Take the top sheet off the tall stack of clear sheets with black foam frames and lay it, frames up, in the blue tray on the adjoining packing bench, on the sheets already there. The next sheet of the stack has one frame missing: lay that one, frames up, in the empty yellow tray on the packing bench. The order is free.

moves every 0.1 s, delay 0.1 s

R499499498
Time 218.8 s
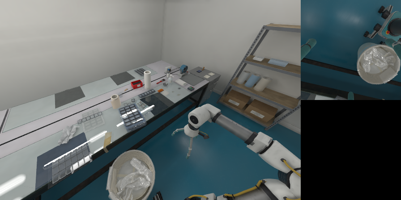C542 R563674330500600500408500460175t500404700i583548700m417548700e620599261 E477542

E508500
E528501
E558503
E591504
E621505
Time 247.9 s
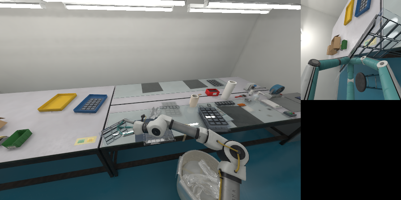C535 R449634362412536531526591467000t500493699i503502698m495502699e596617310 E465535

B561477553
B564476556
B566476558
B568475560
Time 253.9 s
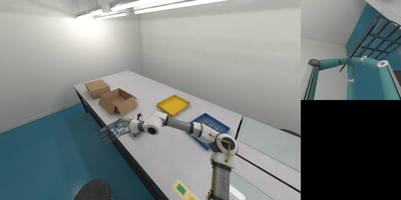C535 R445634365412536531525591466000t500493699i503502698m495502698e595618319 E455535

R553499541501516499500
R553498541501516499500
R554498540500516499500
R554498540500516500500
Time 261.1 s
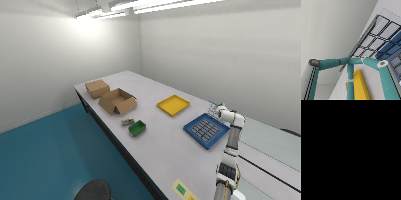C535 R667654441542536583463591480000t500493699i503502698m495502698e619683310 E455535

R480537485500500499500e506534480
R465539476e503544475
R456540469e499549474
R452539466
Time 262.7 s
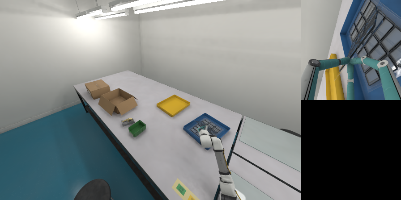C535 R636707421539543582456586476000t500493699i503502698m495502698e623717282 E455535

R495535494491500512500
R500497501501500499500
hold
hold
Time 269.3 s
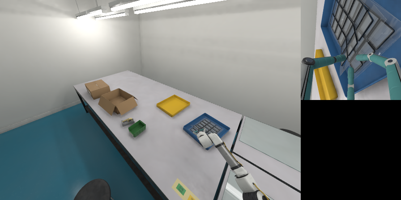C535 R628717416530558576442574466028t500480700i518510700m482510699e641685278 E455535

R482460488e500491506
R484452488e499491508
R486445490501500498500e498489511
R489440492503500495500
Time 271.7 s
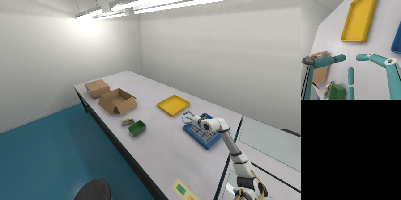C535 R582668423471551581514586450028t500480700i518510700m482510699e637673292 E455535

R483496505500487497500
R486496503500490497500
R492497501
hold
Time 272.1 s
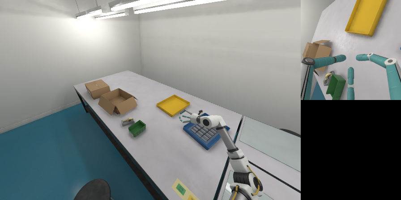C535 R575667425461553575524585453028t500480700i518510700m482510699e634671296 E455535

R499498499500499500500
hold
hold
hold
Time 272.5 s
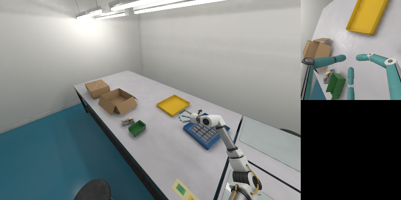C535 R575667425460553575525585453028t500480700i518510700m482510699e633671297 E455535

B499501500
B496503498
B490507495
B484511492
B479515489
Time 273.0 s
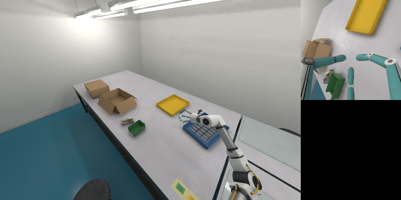C535 R575668424460553575525584453028t500480700i518510700m482510699e633670296 E455535

B475519486
R499498497 B470523484
B465526482
B460528480
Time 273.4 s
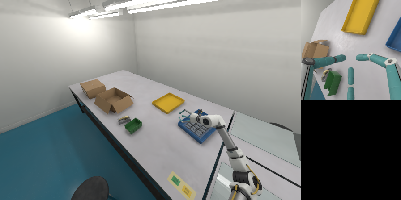C535 R574667424460553575525585453028t500480700i518510700m482510699e633671296 E455535

B456531477
B453534475
B450537473
B447540472
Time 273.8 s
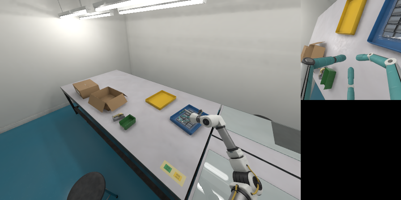C535 R574668424460553575525585453028t500480700i518510700m482510699e633671296 E455535

B444542471
B442543470
B441544468
B440545467
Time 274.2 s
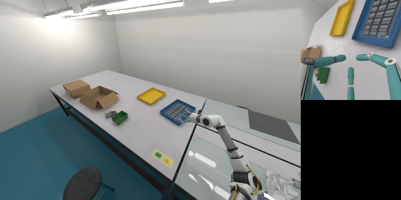C535 R574667424460553575525585453028t500480700i518510700m482510699e633671296 E455535

B439546467
B438547468
B438547467
B439546467
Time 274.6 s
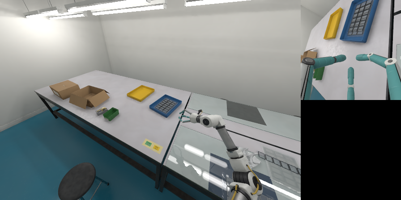C535 R574667424460553575525585453028t500480700i518510700m482510699e633671296 E455535

B440545468
B441543469
B443542470
B446540471
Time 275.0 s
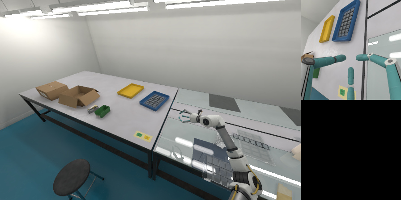C535 R574667425460553575525585453028t500480700i518510700m482510699e633671297 E455535

B448539473
B451536474
B455533476
B459530478
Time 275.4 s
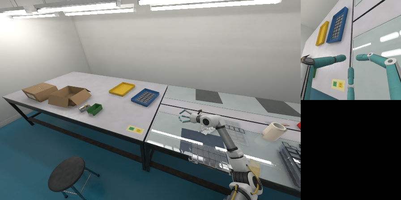C535 R575667425460553575525585453028t500480700i518510700m482510699e633671297 E455535

B463527481
B467524483
B472521485
B477517488
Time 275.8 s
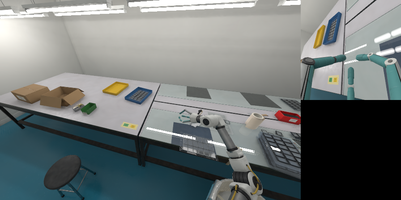C535 R575667425460553575525585453028t500480700i518510700m482510699e633671298 E455535

B482513491
B487509493
B493505496
B497501498
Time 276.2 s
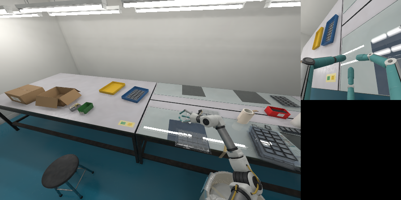C535 R575667425460553575525585453028t500480700i518510700m482510699e634671298 E455535

B494497497
B487493494
R502497497 B478488490
B470484486
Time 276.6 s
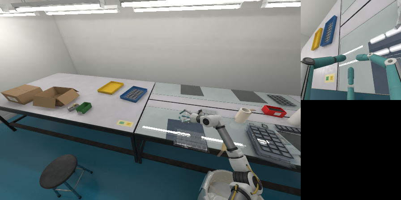C535 R576667425460553575525584453028t500480700i518510700m482510699e635671297 E455535

B462480482
B455477478
B449475475
B444473473
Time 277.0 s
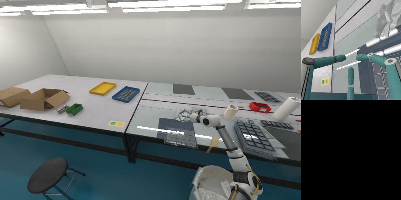C535 R576668425460553575525585453028t500480700i518510700m482510699e635671298 E455535

B440471472
B437469470
B435468469
B434467468
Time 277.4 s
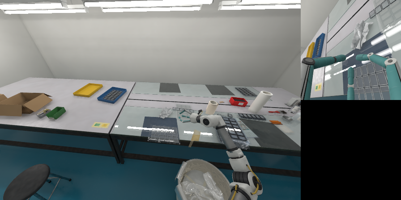C535 R575668425460553575525585453028t500480700i518510700m482510699e634671297 E455535

B434467468
B436468469
B438469470
B442471472
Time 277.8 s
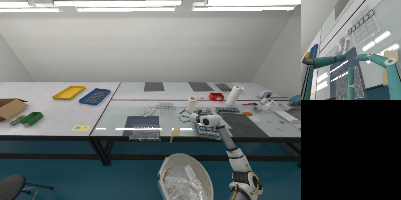C535 R575668425460553575525585453028t500480700i518510700m482510699e633671297 E455535

B446473474
B452476477
B458479480
B466482483
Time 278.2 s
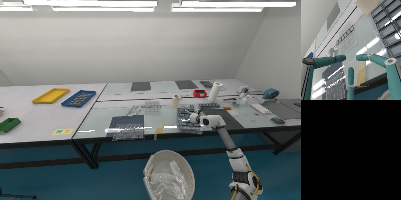C535 R574668424460553575525585453028t500480700i518510700m482510699e633671297 E455535

B473486486
B481490490
B489495495
hold
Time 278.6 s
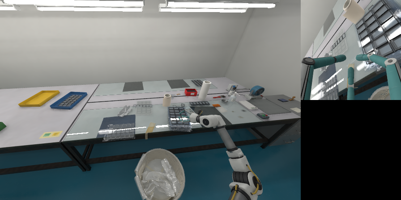C535 R574668424460553575525585453028t500480700i518510700m482510699e632671297 E455535

hold
hold
hold
hold
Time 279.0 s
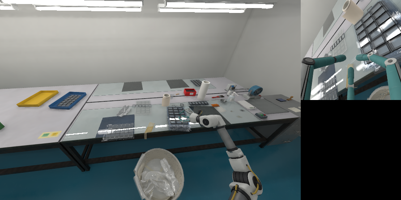C535 R574667424460553575525585453028t500480700i518510700m482510699e633671297 E455535

hold
hold
hold
R502503503
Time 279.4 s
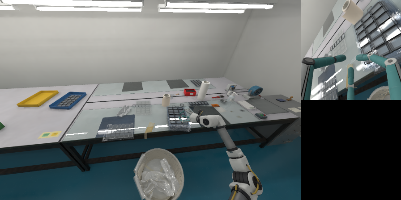C535 R575667425460553575525585453028t500480700i518510700m482510699e633671297 E455535

R503509509
R505517516
R506524522
R508531529501499500500
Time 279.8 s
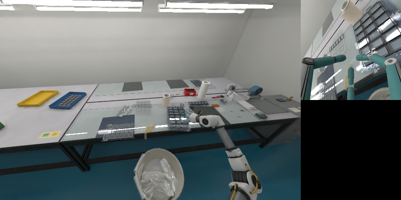C535 R576671429460553575525585453028t500480700i518510700m482510699e633671298 E455535

R509536534
R510539536
R510538535
R507535532
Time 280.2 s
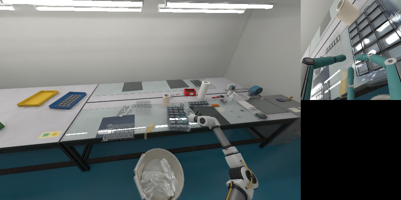C535 R579684440459553574526585453028t500480700i518510700m482510699e631670301 E455535

R505531528500500500500
R503528525
R502526522
R502522518501500500500
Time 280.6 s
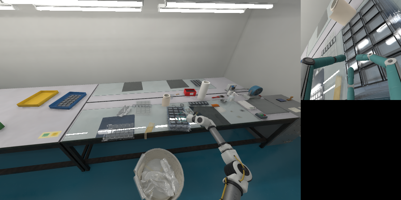C535 R580695450459553574526585453028t500480700i518510700m482510699e626668307 E455535

R500517514
R500509507
hold
R499500498
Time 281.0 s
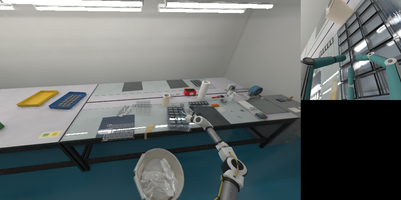C535 R581701455459553574526585454028t500480700i518510700m482510699e622666310 E455535

R499498497
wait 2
R499498496
R499500495
R499502495
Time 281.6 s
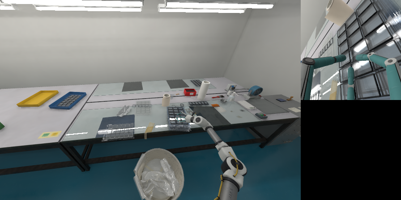C535 R581701455459553574526585454028t500480700i518510700m482510699e622666311 E455535

R499503495
R499503495500501500500
R499503494
R499503494
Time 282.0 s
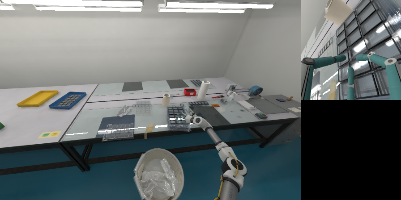C535 R581703455459553574526585454028t500480700i518510700m482510699e623666310 E455535

R500503495
R500503496
R500503497
R499502497
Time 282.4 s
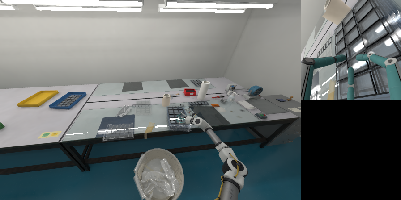C535 R581705454460553575525585454028t500480700i518510700m482510699e623667310 E455535

R499503497
R500497497
hold
R499496497i501504501m500503501
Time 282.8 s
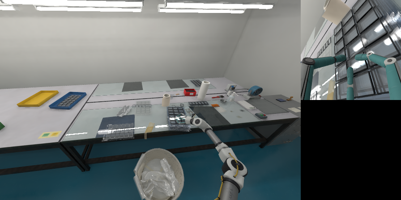C535 R581705455460553575525585454026t500480700i517508699m482508699e623667310 E455535

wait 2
Rm500502500
R499498496i501503501
R499499494
R499499491
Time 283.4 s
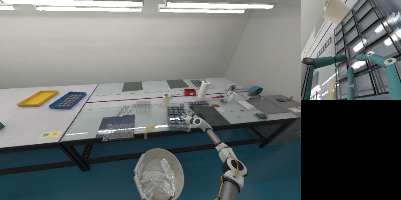C535 R581705454460553575525585454027t500480700i518510700m483510700e623667310 E455535

R499499485
R499499479i501504500
R498499474
R498499472
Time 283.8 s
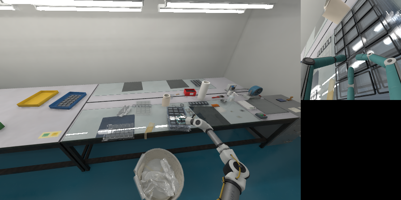C535 R581705452460553575525585454027t500480700i518509700m483510699e625668308 E455535

R498499474
R498498478
R499492485m499502501
R499487491i500504501
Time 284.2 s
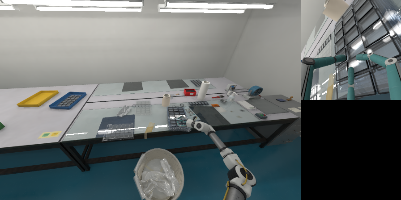C535 R581705444460553575525585454028t500480700i519510699m483511699e630672301 E455535

R499486495i499503500m499501500
Ri499499500m500499500
Ri499497500
Ri500497500m500498500
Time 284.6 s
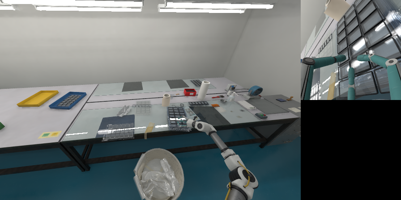C535 R581702442460553575525585454030t500480700i518513700m482512700e631672300 E455535

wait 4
R499497497
hold
hold
hold
R499499491500501502500
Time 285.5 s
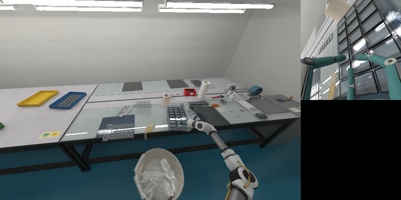C535 R580702442460553575525585454028t500480700i518510700m482510700e631672300 E455535

R500499484501501504500
R500500475502502508500
R501501467502503511500
R500502459503504514500
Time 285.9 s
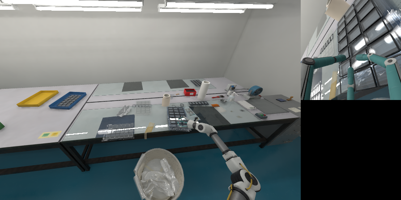C535 R581702439459551576521586454028t500480700i518510700m482510700e633674296 E455535

R500503453503505515500
R499503451503505515500
R499504452503504512500e515523454
R498505456502502508500e512516460
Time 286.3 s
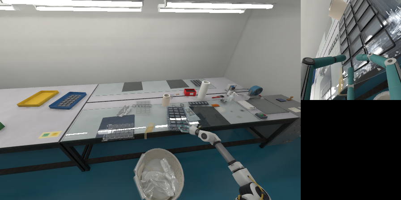C535 R580703425456541579505590456028t500480700i518510700m482510700e640682282 E455535

R498506460
R498510470
R499515480
R499518493
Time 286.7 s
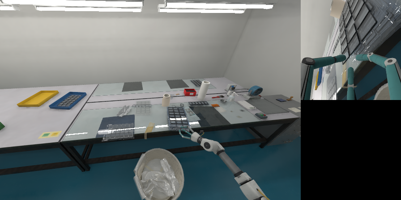C535 R580705413455537581498591458028t500480700i518510700m482510700e644685270 E455535

R500516503
R500511512
R500505518
R501501520
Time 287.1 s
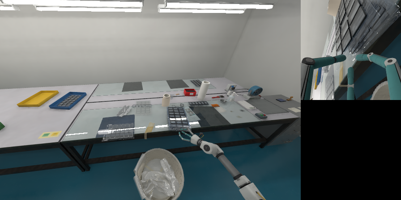C535 R580711413454537581498591458028t500480700i518510700m482510700e643688269 E455535

R501499518
R501498512
hold
hold
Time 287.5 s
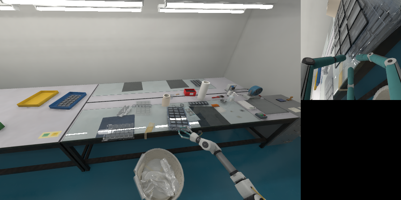C535 R580711419454537581498591458028t500480700i518510700m482510700e641689274 E455535

hold
hold
Rt500506500i495497500m506497500
hold
Rt500506500i495497500m506497500
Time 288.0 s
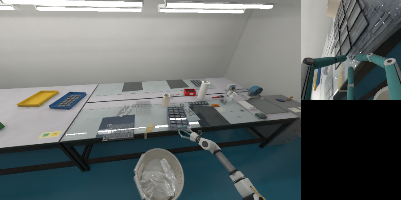C535 R580711419454537581498591458022t500484700i515509700m485508700e641689275 E455535

Rt500506500i495497500m506497500
Rt500506500i495497500m505497500
Rt500506500i495497500m505497500
Rt500500499i495497499m506496499
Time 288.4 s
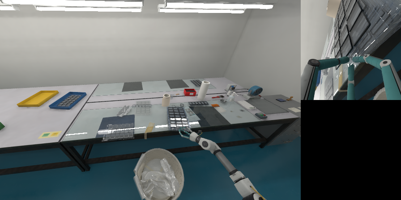C535 R580711419454537581498591458008t500490700i509505700m491506700e641689275 E455535

Ri495497500m506495499
Rt500502499i499499500m502497499
Rt500509498i494497497m507495496
Rt500514496i488494494m513492493
